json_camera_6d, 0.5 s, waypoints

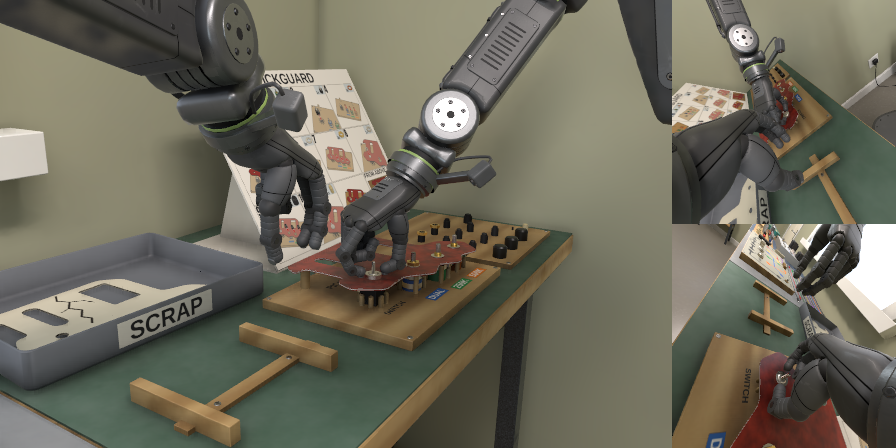R 40 62 694, -7 97 22, -87 5 -48, 12, tips 14 22 90, 15 56 91, 5 36 61, -8 34 54, -18 33 49. L -40 18 556, 0 97 26, -52 22 -82, 40, tips 13 -13 104, 20 -66 105, 6 -65 105, -8 -34 56, -18 -33 50. Base. Camera 273, 1 -96 -26
{"right": {"position": [0.040, 0.062, 0.694], "rotation": [0.481, 0.228, -0.847, -0.874, 0.047, -0.483], "gripper": 0.012, "thumb": [0.014, 0.022, 0.090], "index": [0.015, 0.056, 0.091], "middle": [0.005, 0.036, 0.061], "ring": [-0.008, 0.034, 0.054], "little": [-0.018, 0.033, 0.049]}, "left": {"position": [-0.040, 0.018, 0.556], "rotation": [0.853, 0.140, -0.502, -0.521, 0.220, -0.824], "gripper": 0.040, "thumb": [0.013, -0.013, 0.104], "index": [0.020, -0.066, 0.105], "middle": [0.006, -0.065, 0.105], "ring": [-0.008, -0.034, 0.056], "little": [-0.018, -0.033, 0.050]}, "base": [0.000, 0.000, 0.000]}

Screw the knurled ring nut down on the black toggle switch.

{"right": {"position": [0.043, 0.061, 0.696], "rotation": [0.811, 0.158, -0.564, -0.584, 0.144, -0.799], "gripper": 0.013, "thumb": [0.013, 0.021, 0.090], "index": [0.014, 0.057, 0.092], "middle": [0.005, 0.036, 0.062], "ring": [-0.008, 0.034, 0.056], "little": [-0.018, 0.033, 0.050]}, "left": {"position": [-0.040, 0.018, 0.556], "rotation": [0.846, 0.146, -0.513, -0.533, 0.216, -0.818], "gripper": 0.039, "thumb": [0.013, -0.013, 0.104], "index": [0.020, -0.065, 0.105], "middle": [0.005, -0.066, 0.105], "ring": [-0.009, -0.034, 0.055], "little": [-0.017, -0.033, 0.050]}, "base": [0.001, 0.000, 0.001]}
